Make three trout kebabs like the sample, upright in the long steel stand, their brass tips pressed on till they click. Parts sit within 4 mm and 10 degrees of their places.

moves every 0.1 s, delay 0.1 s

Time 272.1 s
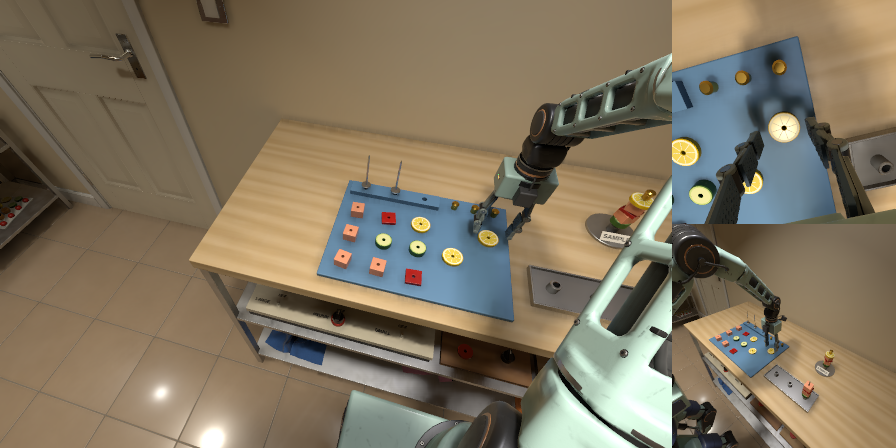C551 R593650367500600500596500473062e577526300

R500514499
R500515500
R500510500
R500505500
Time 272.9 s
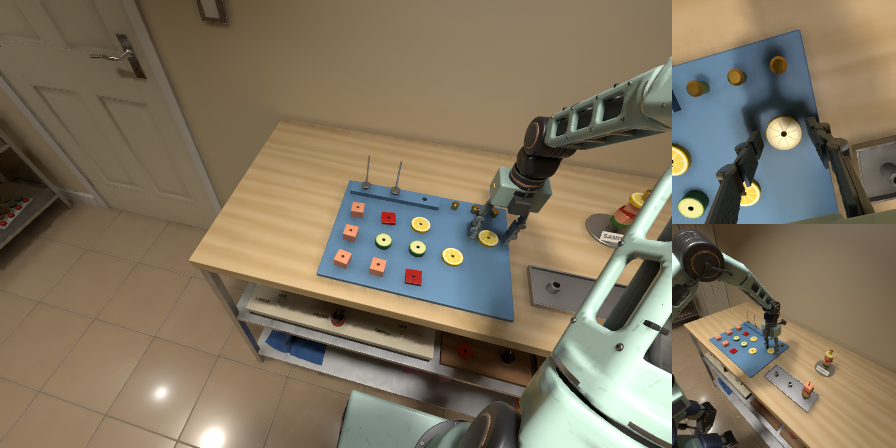C551 R592656367500600500596500473062e578529302

hold
hold
hold
R501498499
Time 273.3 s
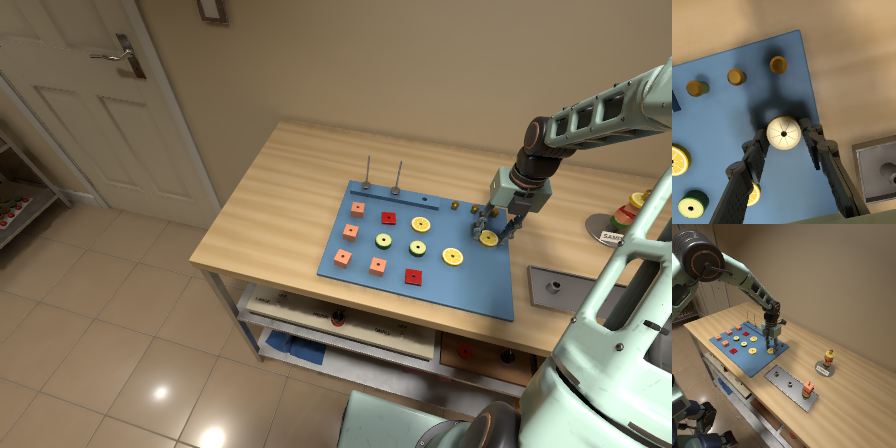C551 R592656367500600500596500473045e578529302

R504490497
R510481494
R523476487
R535477481
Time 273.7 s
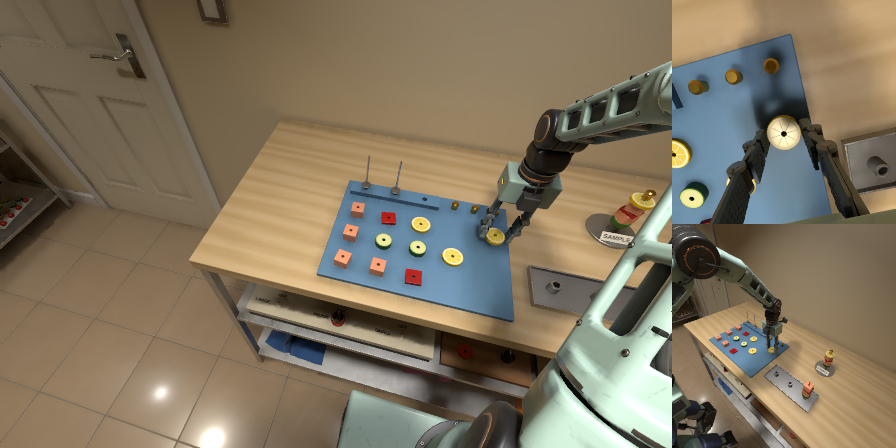C551 R596651365500600501596500473045e578526300

R542479477
R543480477
R543480477
R543480477
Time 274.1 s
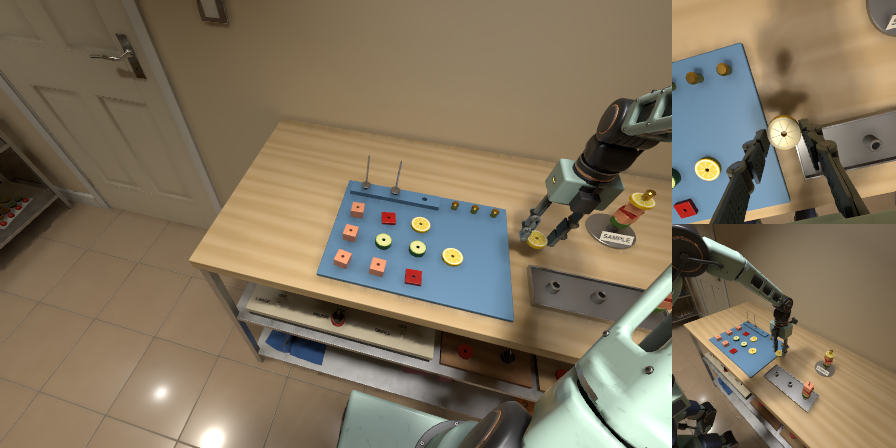C551 R616640354500600501596501473045e584522288

R542481476
R543480476e513499482
R543480476
R543481476
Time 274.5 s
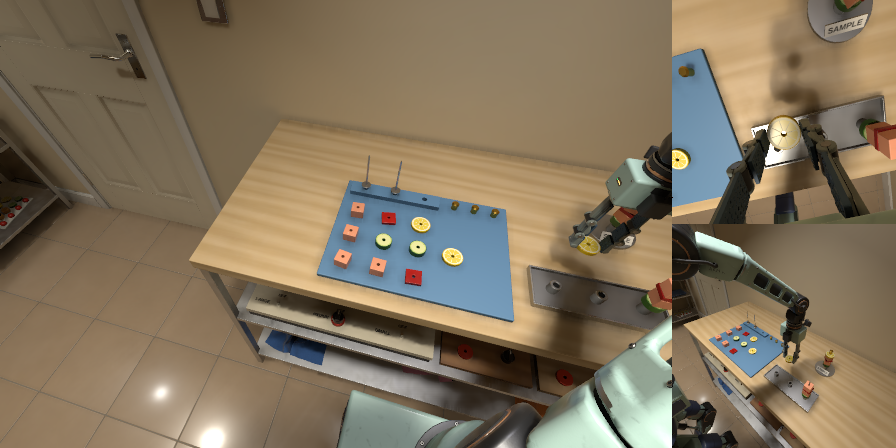C551 R634632344499600501596501473045e589521280

R543481476
R543482477
R543485476
R541488477
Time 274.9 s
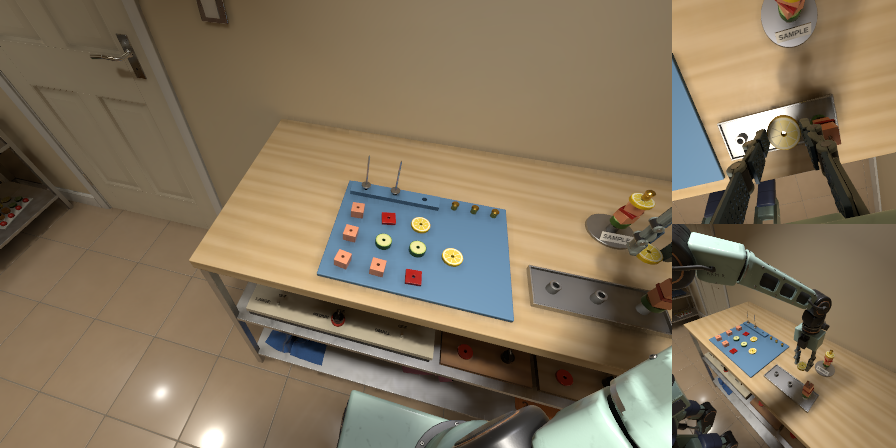C551 R653624333499600501596501473045e594524275

R532491482
R522495488
R511498495
hold
